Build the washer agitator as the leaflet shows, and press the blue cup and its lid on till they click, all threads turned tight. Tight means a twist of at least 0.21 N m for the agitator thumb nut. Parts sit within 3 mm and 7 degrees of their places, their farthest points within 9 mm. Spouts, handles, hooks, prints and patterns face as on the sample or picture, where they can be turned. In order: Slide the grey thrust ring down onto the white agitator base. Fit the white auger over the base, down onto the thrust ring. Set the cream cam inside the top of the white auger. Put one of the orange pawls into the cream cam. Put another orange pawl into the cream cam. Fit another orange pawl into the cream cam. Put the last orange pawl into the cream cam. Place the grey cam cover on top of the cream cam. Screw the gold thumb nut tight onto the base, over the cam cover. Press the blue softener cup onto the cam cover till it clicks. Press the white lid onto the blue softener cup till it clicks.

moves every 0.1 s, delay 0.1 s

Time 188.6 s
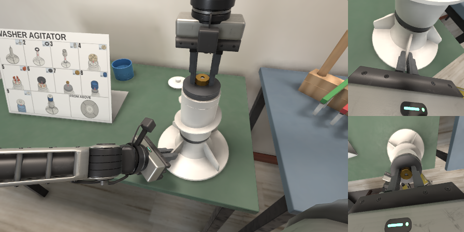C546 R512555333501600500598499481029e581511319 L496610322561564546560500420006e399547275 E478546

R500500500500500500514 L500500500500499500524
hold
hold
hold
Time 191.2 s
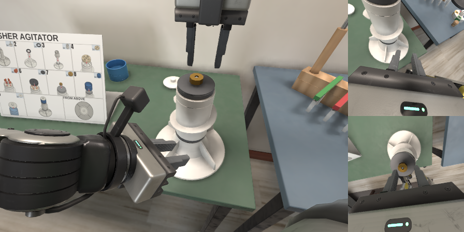C546 R512544333501600500598499480043e580506318 L498572299561564546560500420030e394524273 E478546

B500500455
L501499500 B500500448
B500500442
R501500500 B500500437
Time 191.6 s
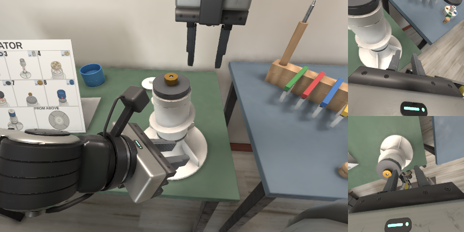C546 R512544333501600500598499480043e580506318 L499572299561564546560500420030e394524273 E478546

B500500432
B500500428
B500500424
B500500422
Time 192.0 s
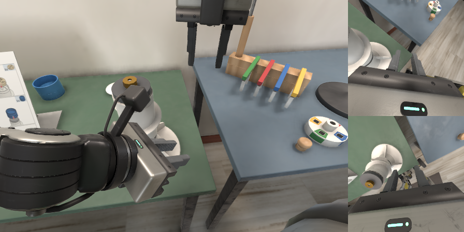C546 R512544333501600500598499480043e580507318 L499571299561564546560500420030e394524273 E478546

B500500420
B500500419
B500500419
B500500420
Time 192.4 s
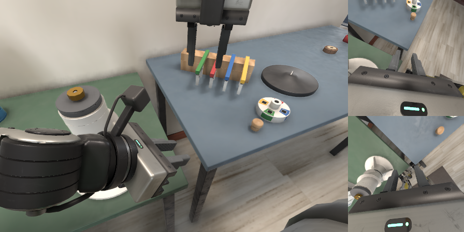C546 R512544333501600500598499480043e580507318 L499571299561564546560500420030e394524273 E478546

B500500422
B500500424
B500500427
B500500432
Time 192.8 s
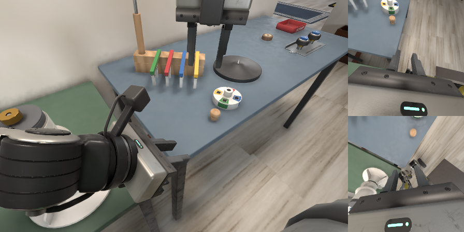C546 R512544333501600500598499480043e580507318 L499571299561564546560500420030e394524273 E478546

B500500437
B500500442
B500500448
B500500454
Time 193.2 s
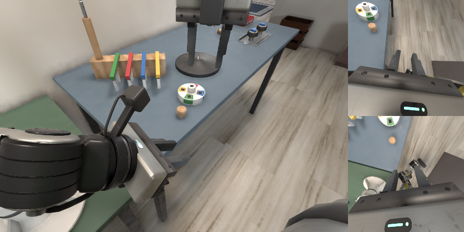C546 R512544333501600500598499480043e580507318 L499571299561564546560500420030e394524273 E478546

B500500462
R499500500 B500500470
B500500477
L499500500 B500500485
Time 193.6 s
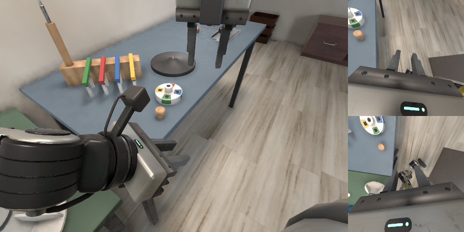C546 R512544333501600500598499480043e580507318 L499571299561564546560500420030e394524273 E478546

R499500500 B500500493
hold
hold
hold
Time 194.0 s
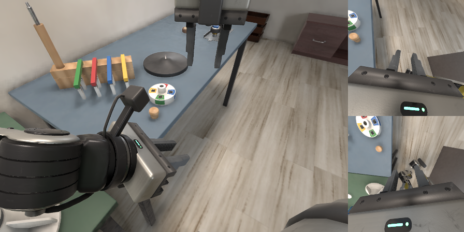C546 R512544333501600500598499480043e580506318 L498571299561564546560500420030e394524273 E478546

E501500
E511499
E533497
E563495
E594492
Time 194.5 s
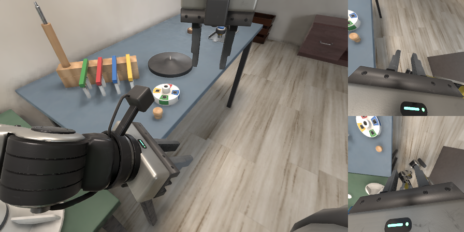C546 R516544333501600499597499475043e583506314 L502572299563564543557500418030e396524277 E481546

E621489
E642487
E654486
E657486
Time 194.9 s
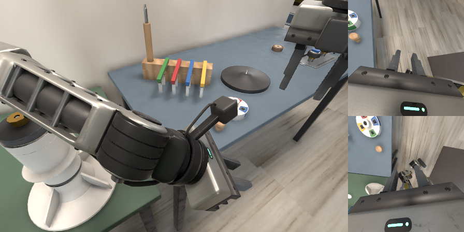C543 R559545311500600499575499433043e611507264 L531572288576564510512500401030e427525318 E508543

E650487
E634488
E611490
E581493
